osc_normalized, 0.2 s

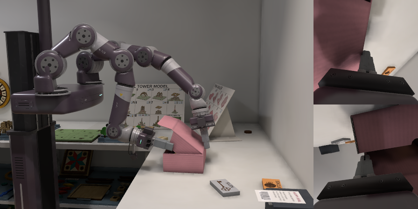R 491 -108 861, 97 1 -25, -1 100 -1, 2. L 626 0 838, 20 -22 -96, 98 -1 20, 0. Base. Camera 680 -1350 1208, -19 97 -15, 98 19 -2

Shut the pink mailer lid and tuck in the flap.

[0.000, 0.000, 0.000, 0.000, 0.000, 0.000, 0.94, -0.003, -0.023, -0.113, 0.000, 0.000, 0.000, 1.00, 0.000, 0.000, 0.000]
